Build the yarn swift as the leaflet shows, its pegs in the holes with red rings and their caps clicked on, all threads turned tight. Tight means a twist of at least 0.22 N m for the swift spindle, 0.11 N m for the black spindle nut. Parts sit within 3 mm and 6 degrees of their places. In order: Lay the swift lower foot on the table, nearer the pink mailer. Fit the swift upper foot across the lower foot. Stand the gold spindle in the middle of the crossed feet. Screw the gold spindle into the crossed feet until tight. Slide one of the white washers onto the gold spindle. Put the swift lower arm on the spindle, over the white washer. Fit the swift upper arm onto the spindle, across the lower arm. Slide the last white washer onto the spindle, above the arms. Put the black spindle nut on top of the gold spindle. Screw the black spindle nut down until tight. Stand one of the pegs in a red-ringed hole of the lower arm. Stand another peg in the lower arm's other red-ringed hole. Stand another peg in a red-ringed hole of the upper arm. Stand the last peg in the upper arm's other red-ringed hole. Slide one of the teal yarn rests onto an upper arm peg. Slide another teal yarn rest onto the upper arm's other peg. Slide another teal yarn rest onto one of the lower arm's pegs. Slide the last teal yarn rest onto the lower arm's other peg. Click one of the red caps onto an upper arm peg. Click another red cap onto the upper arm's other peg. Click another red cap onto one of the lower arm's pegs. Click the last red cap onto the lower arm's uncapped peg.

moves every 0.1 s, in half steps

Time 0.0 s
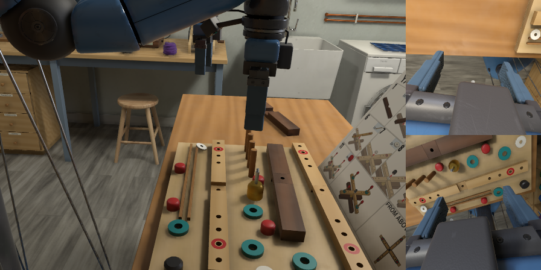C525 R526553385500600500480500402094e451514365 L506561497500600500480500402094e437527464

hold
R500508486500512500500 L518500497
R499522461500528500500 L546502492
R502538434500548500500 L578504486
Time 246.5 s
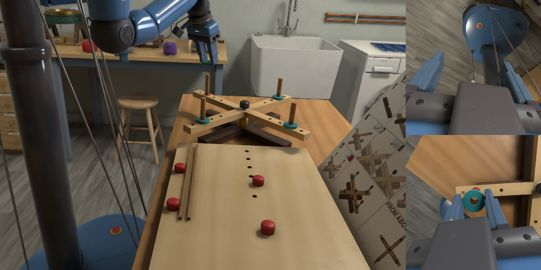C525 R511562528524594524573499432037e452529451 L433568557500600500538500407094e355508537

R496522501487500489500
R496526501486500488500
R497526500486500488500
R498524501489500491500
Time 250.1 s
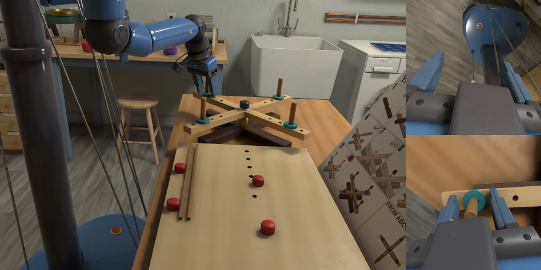C525 R511588527523594525573500432054e450529448 L433568557500600500538500407094e355508537

hold
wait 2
R499472498
R498442494501504502500
R492428479507516507500
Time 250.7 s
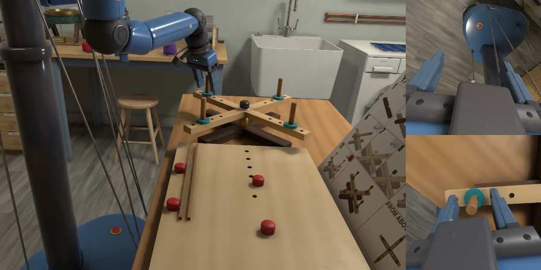C525 R511583527523594525573500432054e449529448 L433568557500600500538500407094e355508537

R486428463514526512500
R486448463512526513500
R491470467510522510500
R496480454508524511500
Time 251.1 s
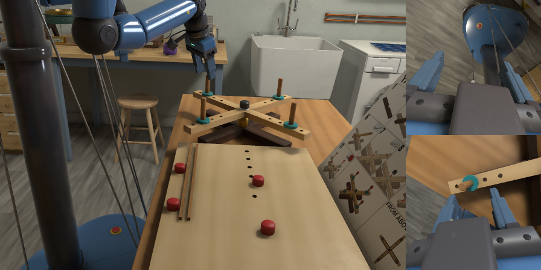C525 R508570519520593530558513419054e444528442 L433568557500600500538500407094e355508537

R503484432506528515500
R514492406503532518500
R526502388500532517500
R532510383497530517500
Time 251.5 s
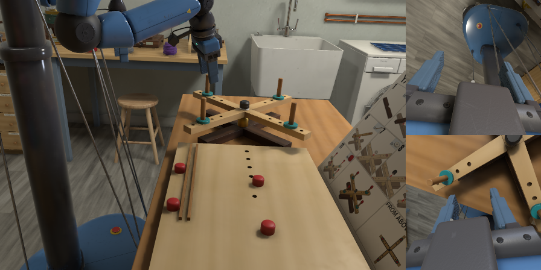C525 R511568499515595529535522409054e435526441 L433568557500600500538500407094e355508537

R533514388493526515494
R529514410493520510500
R523512432493516507500
R519510447493512505500
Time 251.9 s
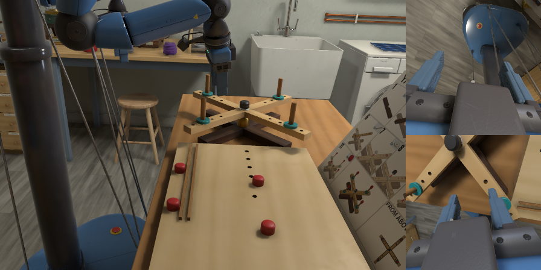C525 R517570479511597523518521404048e434527448 L433568557500600500538500407094e355508537

R517510451493508505500
R523512432492512506500
R531516406490520507500
R535522391490524510500
